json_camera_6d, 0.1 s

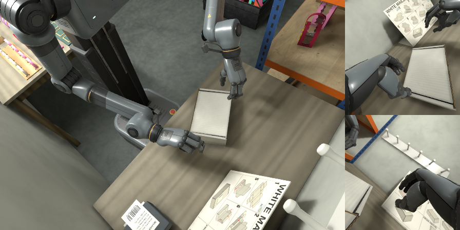R 85 113 768, 76 53 37, 52 -16 -84, 29, tips 17 24 123, 25 68 124, 6 70 124, -13 40 67. L 216 -100 861, -2 50 87, -42 -79 45, 51, tips 17 -13 124, 27 -80 125, 6 -80 124, -13 -40 66. Base. Camera 869, -15 -47 -87
{"right": {"position": [0.085, 0.113, 0.768], "rotation": [0.387, -0.832, 0.397, 0.521, -0.158, -0.839], "gripper": 0.029, "thumb": [0.017, 0.024, 0.123], "index": [0.025, 0.068, 0.124], "middle": [0.006, 0.070, 0.124], "ring": [-0.013, 0.040, 0.067]}, "left": {"position": [0.216, -0.100, 0.861], "rotation": [-0.909, 0.351, -0.224, -0.415, -0.793, 0.446], "gripper": 0.051, "thumb": [0.017, -0.013, 0.124], "index": [0.027, -0.080, 0.125], "middle": [0.006, -0.080, 0.124], "ring": [-0.013, -0.040, 0.066]}, "base": [0.000, 0.000, 0.000]}

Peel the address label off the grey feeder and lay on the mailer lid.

{"right": {"position": [0.079, 0.141, 0.758], "rotation": [0.415, -0.829, 0.375, 0.391, -0.209, -0.896], "gripper": 0.029, "thumb": [0.017, 0.024, 0.123], "index": [0.025, 0.070, 0.125], "middle": [0.006, 0.070, 0.124], "ring": [-0.013, 0.040, 0.067]}, "left": {"position": [0.205, -0.109, 0.863], "rotation": [-0.959, 0.269, -0.096, -0.281, -0.834, 0.475], "gripper": 0.051, "thumb": [0.017, -0.013, 0.124], "index": [0.027, -0.080, 0.125], "middle": [0.006, -0.081, 0.124], "ring": [-0.013, -0.040, 0.066]}, "base": [0.000, 0.000, 0.000]}
